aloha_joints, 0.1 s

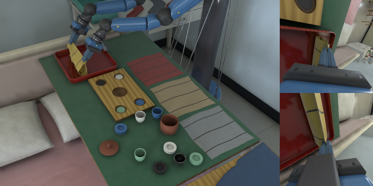R joints -3 38 58 -1 -58 -89, 790 -184 103, 62 2 -79, 78 3 62, 4. L joints -20 44 47 -16 -56 -64, 783 19 104, 62 2 -78, 78 3 62, 3. Torso joints 637. Base. Camera 1183 1352 1097, -36 -64 -67, -88 48 2
[-0.341, 0.775, 0.820, -0.275, -0.971, -1.111, 0.03, -0.047, 0.666, 1.019, -0.009, -1.017, -1.558, 0.04, 0.637, 0.000, 0.000, 0.000]

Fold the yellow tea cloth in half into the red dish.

[-0.349, 0.733, 0.869, -0.277, -0.986, -1.106, 0.05, -0.046, 0.626, 1.059, -0.009, -1.019, -1.558, 0.06, 0.637, 0.000, 0.000, 0.000]
